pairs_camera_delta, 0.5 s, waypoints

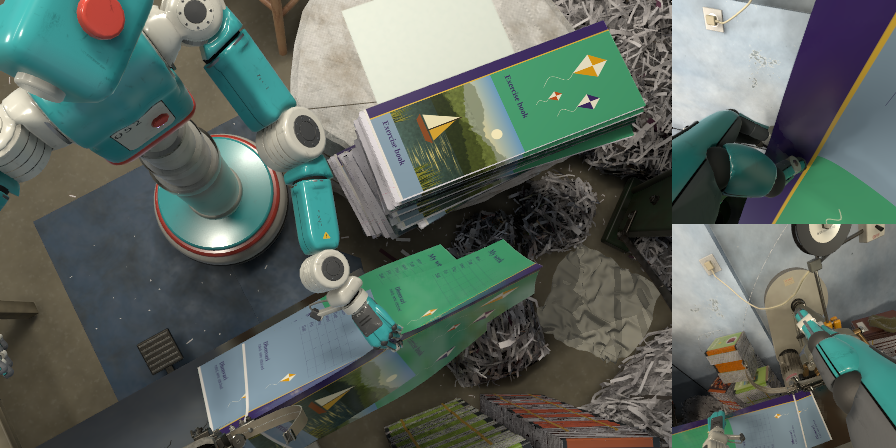R -303 76 568, 95 6 31, -6 100 -2, 20, tips 37 69 49, 17 94 64, 3 102 67, -12 97 63, -27 82 56. L 90 182 907, 62 36 70, -33 -69 65, 0, tips 10 -26 81, 17 -35 83, 5 -36 85, -7 -28 37, -14 -27 34. Camera 1814, 0 -16 -99

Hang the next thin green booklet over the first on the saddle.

R: position x=+0 y=+0 z=+0 grip=-1 thumb thumb_x=+1 thumb_y=+0 thumb_z=+0 index index_x=+0 index_y=+0 index_z=+0 ring ring_x=+0 ring_y=+0 ring_z=+0 little little_x=+0 little_y=+0 little_z=+0 | L: position x=-49 y=+26 z=-1 rotation rx=-0.9 ry=-2.0 rz=+0.0 thumb thumb_x=+7 thumb_y=-36 thumb_z=-32 index index_x=-9 index_y=+24 index_z=-15 middle middle_x=-3 middle_y=+25 middle_z=-20 ring ring_x=+0 ring_y=+0 ring_z=+0 little little_x=+0 little_y=+0 little_z=+0
